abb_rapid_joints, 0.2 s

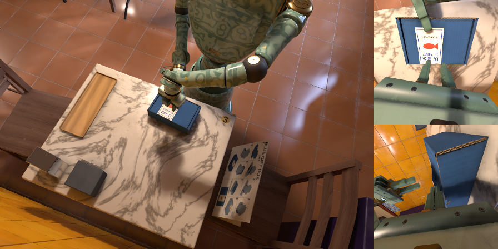R joints -17 7 -24 111 -45 -8 -41, 415 -74 829, 93 34 -16, -17 0 -99, 0. L joints 95 -4 -109 65 122 -86 81, 502 -51 892, -1 0 -100, 21 98 0, 26. Torso joints 327. Base. Camera 954 165 1857, -39 -11 -92, -45 89 8
T_ROB_R: MoveAbsJ [-16.6,7.0,-24.2,110.6,-44.5,-8.0,-41.5], vmax, fine, tool0;
T_ROB_R: g_MoveTo 0.1;
T_ROB_L: MoveAbsJ [95.5,-3.8,-109.2,65.3,121.7,-85.6,80.8], vmax, fine, tool0;
T_ROB_L: g_MoveTo 25.6;
Set_torso [327.2];
Set_base [0.0,0.0,0.0];

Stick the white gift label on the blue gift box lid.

T_ROB_R: MoveAbsJ [-16.7,6.9,-24.1,110.6,-44.6,-8.0,-41.5], vmax, fine, tool0;
T_ROB_R: g_MoveTo 0.3;
T_ROB_L: MoveAbsJ [94.4,-7.0,-109.6,58.8,123.1,-85.2,86.3], vmax, fine, tool0;
T_ROB_L: g_MoveTo 20.6;
Set_base [0.1,0.0,0.0];
